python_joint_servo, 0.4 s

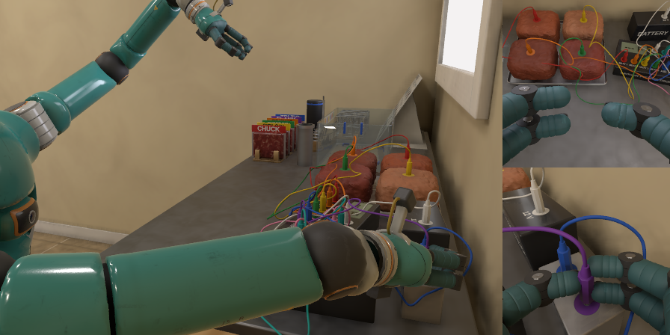R joints 95 72 -62 69 133 -23 43, 792 -268 82, 77 55 -32, 58 -81 1, 4, tips 0 -11 128, 12 8 129, -12 10 130. L joints 139 91 -65 88 -74 78 -83, 595 294 349, 66 -35 -66, -48 -88 0, 22, tips 0 20 130, 12 -20 131, -12 -19 130. Torso joints 347. Base. Camera 502 -750 346, 10 96 -26, 99 -11 -1
right.servo_j([1.658, 1.263, -1.089, 1.208, 2.318, -0.404, 0.745])
right.gripper.move(0.004)
right.move_thumb(0.000, -0.011, 0.128)
right.move_index(0.012, 0.008, 0.129)
right.move_middle(-0.012, 0.010, 0.130)
left.servo_j([2.425, 1.597, -1.141, 1.540, -1.291, 1.366, -1.451])
left.gripper.move(0.022)
left.move_thumb(0.000, 0.020, 0.130)
left.move_index(0.012, -0.020, 0.131)
left.move_middle(-0.012, -0.019, 0.130)
torso.move(0.347)
base.move(0.000, 0.000, 0.000)

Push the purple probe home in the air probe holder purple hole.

right.servo_j([1.649, 1.252, -1.134, 1.192, 2.366, -0.397, 0.707])
right.gripper.move(0.000)
right.move_thumb(0.000, 0.006, 0.115)
right.move_index(0.012, -0.007, 0.119)
right.move_middle(-0.012, -0.007, 0.119)
left.servo_j([2.430, 1.588, -1.141, 1.530, -1.295, 1.371, -1.452])
left.move_index(0.012, -0.020, 0.130)
torso.move(0.346)
